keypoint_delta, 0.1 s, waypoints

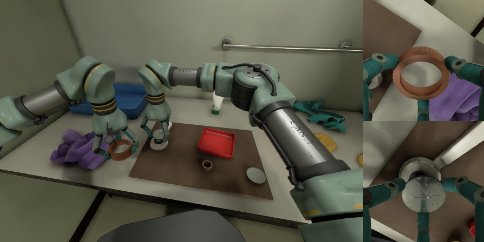R -85 397 444, 0 100 0, 100 0 6, 57, tips 0 -36 146, 32 18 146, -31 18 146. L -204 364 335, 0 100 -1, -61 -1 -79, 69, tips 0 40 145, 39 -23 146, -37 -22 146. Base. Camera 1296, 0 60 80, 100 0 0

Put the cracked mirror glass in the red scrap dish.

R581487493517500504488499502t500507498i491495497m509496498 L500500501508499511490499488t500466487i455525477m545523476 B501500500
